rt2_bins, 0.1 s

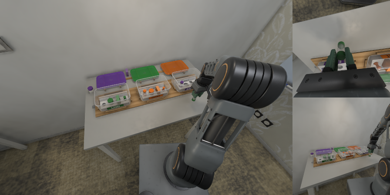R 446 -173 105, 0 -1 -100, -26 96 -1, 23. Base. Head -2 52. Camera 15 164 642, 61 -2 -79, -3 -100 0

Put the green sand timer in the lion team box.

0 128 147 130 128 128 128 203 128 128 128 128 128
